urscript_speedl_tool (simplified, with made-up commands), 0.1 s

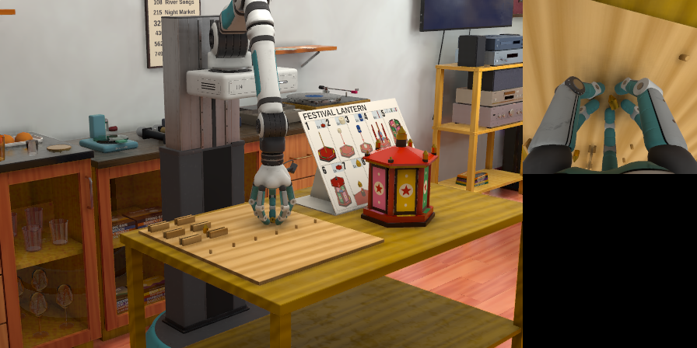R 28 581 1882, 0 100 0, -2 0 -100, 37, tips 0 -26 146, 24 -8 146, 16 22 147, -15 21 147, -25 -8 146. Base. Camera 605, 0 24 97, 100 0 0

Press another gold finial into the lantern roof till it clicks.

speedl(in_tool([0.000, 0.000, 0.000, 0.00, 0.00, 0.00]), a=5)
rq_move(197)
set_thumb([0.000, 0.000, 0.000])
set_index([0.000, 0.000, 0.000])
set_middle([0.000, 0.000, 0.000])
set_ring([0.000, 0.000, 0.000])
set_little([0.000, 0.000, 0.000])
set_base([0.000, 0.000, 0.00])
